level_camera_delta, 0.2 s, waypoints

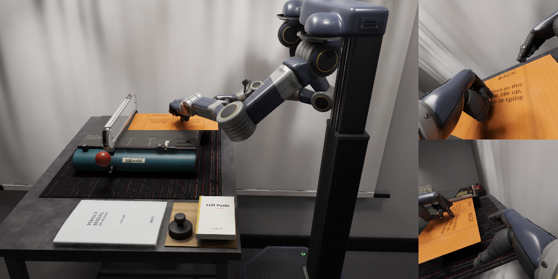R 13 607 1540, -56 62 -56, -80 -21 57, 96, tips 15 -12 123, 21 106 124, 4 106 125, -13 107 122, -28 104 102. L -116 585 1431, -18 89 42, 35 46 -82, 0, tips 21 -45 80, 17 -48 125, 6 -44 75, -10 -40 66, -22 -39 60. Base. Camera 690, 0 43 90, 100 0 0

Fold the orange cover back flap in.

R492502498500498500500t500500500i500500500r500500500 L500502500500500500500t501500501i500503499m500500500r500500500l500500501
